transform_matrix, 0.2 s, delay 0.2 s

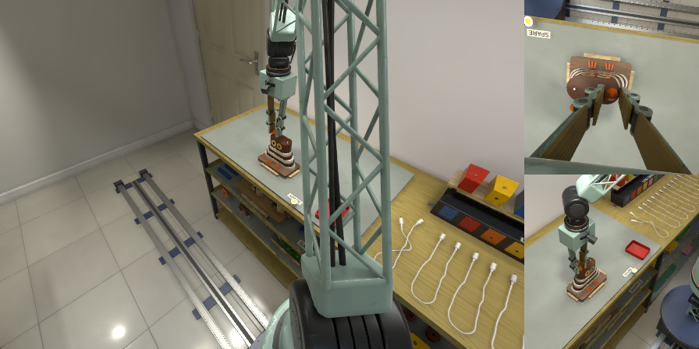R 634 -476 186, 0 0 -100, 100 -1 0, 31. Camera 41 154 727, 53 -50 -68, -68 -73 0
matrix: 0.015 1.000 0.005 0.634 1.000 -0.015 0.004 -0.476 0.004 0.005 -1.000 0.186; gripper: 0.031

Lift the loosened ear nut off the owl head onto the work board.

matrix: 0.611 0.791 0.003 0.633 0.791 -0.611 0.003 -0.476 0.005 0.000 -1.000 0.186
